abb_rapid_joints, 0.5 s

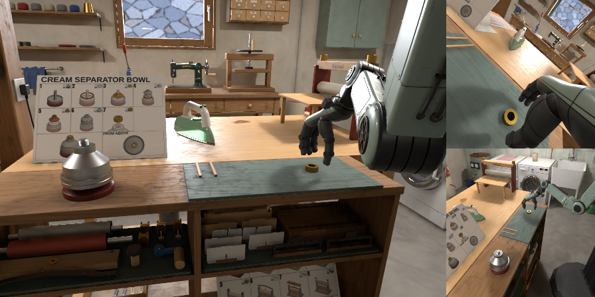R joints 50 15 92 21 -77 -36, 510 -380 920, 0 0 -100, 97 -24 0, 77, tips 20 8 149, 27 104 150, 5 104 150, -16 105 146. Torso joints 755. Camera -19 345 1199, 77 -56 -30, -58 -81 2
MoveAbsJ [50.3,15.2,91.7,21.4,-76.9,-35.8], vmax, fine, tool0;
g_MoveTo 76.6;
Set_thumb [19.7,8.1,148.9];
Set_index [27.1,104.0,149.9];
Set_middle [5.4,103.6,149.8];
Set_ring [-15.9,104.8,145.6];
Set_torso [755.0];

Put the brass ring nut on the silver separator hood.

MoveAbsJ [50.2,14.7,88.8,21.7,-73.6,-36.9], vmax, fine, tool0;
g_MoveTo 56.5;
Set_thumb [19.8,19.2,148.9];
Set_index [27.1,94.0,149.8];
Set_middle [5.5,94.8,149.8];
Set_ring [-15.9,96.4,145.6];
